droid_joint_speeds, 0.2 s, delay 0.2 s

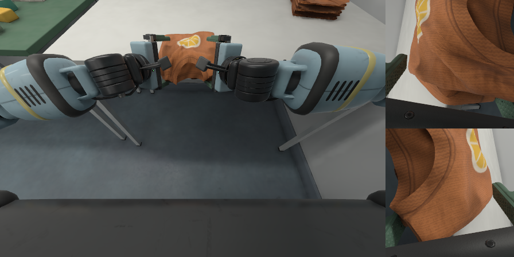R joints 131 36 -97 118 -161 61 5, 646 -53 797, 86 34 -38, 41 -3 91, 110. L joints 117 42 -81 117 -157 54 -14, 655 83 794, 83 -41 -38, -41 2 -91, 110. Torso joints 178. Base. Head 0 60. Camera 253 0 1053, 50 0 -87, 0 -100 0

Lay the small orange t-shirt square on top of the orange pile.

[0.07, 0.02, 0.04, 0.15, 0.09, 0.14, 0.01, 0.00, 0.05, 0.04, 0.03, 0.15, 0.06, 0.12, 0.02, 0.00, 0.002, 0.000, 0.000, 0.00, 0.00, 0.00]
